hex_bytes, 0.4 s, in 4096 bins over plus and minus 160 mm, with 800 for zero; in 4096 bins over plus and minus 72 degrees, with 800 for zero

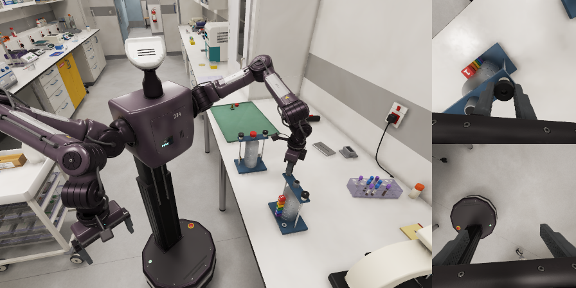R -300 587 337, 0 100 0, -68 0 -73, 110. L 311 657 708, 0 100 0, 51 0 86, 29. Base. Camera 901, -1 59 81, 100 1 0

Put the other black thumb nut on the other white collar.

8008008008008008000008007FB8027FF7FACFECB9800800800
